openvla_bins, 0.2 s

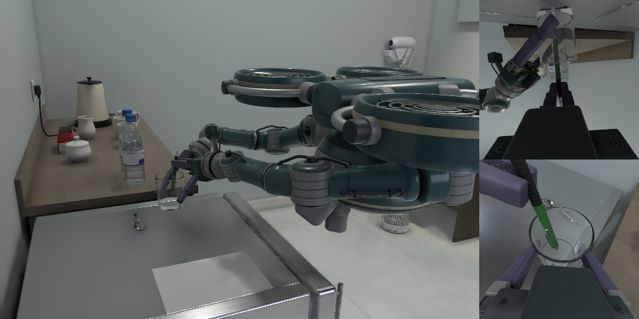R -197 101 1131, -46 78 -42, -81 -18 56, 74. L -165 8 1073, -68 -3 73, -72 20 -66, 8. Camera 473, 1 -95 -30

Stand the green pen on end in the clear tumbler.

128 128 128 128 128 128 218 127 137 131 127 128 128 17
